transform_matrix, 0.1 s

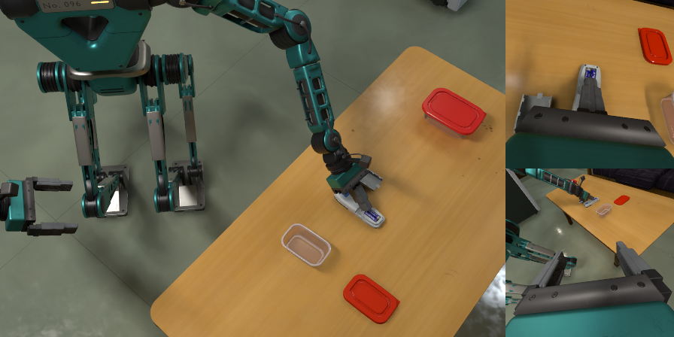R 467 -49 302, -16 85 -49, 98 18 -1, 94. L 379 650 34, 58 48 -65, 64 -77 0, 0. Camera 1059 308 1367, -52 3 -85, 8 100 -1
right matrix: -0.076 0.984 -0.164 0.467 0.487 0.180 0.855 -0.049 0.870 -0.015 -0.493 0.302; gripper: 0.094
left matrix: 0.500 0.639 0.584 0.379 0.419 -0.769 0.482 0.650 0.757 0.004 -0.653 0.034; gripper: 0.000

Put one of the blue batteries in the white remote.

right matrix: -0.075 0.983 -0.165 0.467 0.488 0.180 0.854 -0.048 0.869 -0.016 -0.494 0.302
left matrix: 0.515 0.641 0.569 0.374 0.429 -0.768 0.476 0.647 0.742 0.000 -0.670 0.022
